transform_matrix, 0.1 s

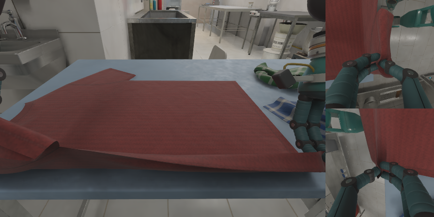R 356 -253 865, -47 -1 -88, 88 0 -47, 0, tips 0 -7 143, 12 8 145, -12 8 145. L 345 237 955, -25 0 -97, -97 1 25, 0, tips 0 6 142, 12 -6 145, -12 -8 145. Base. Head 0 34. Camera 190 0 1063, 83 0 -56, 0 -100 0
right matrix: -0.002 0.882 -0.471 0.356 1.000 -0.001 -0.007 -0.253 -0.007 -0.471 -0.882 0.865; gripper: 0.000; thumb: 0.000 -0.007 0.143; index: 0.012 0.008 0.145; middle: -0.012 0.008 0.145
left matrix: -0.010 -0.969 -0.247 0.345 -1.000 0.009 0.002 0.237 0.001 0.247 -0.969 0.955; gripper: 0.000; thumb: 0.000 0.006 0.142; index: 0.012 -0.006 0.145; middle: -0.012 -0.008 0.145
base: 0.000 0.000 0.000
head: -0.002 0.601

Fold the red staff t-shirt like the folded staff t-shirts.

right matrix: -0.002 0.878 -0.478 0.361 1.000 -0.001 -0.007 -0.253 -0.007 -0.478 -0.878 0.862; thumb: 0.000 0.011 0.132; index: 0.012 -0.006 0.139; middle: -0.012 -0.006 0.138
left matrix: -0.010 -0.967 -0.255 0.351 -1.000 0.009 0.002 0.237 0.001 0.255 -0.967 0.952; thumb: 0.000 -0.011 0.132; index: 0.012 0.007 0.138; middle: -0.012 0.007 0.137
base: 0.041 0.000 0.000
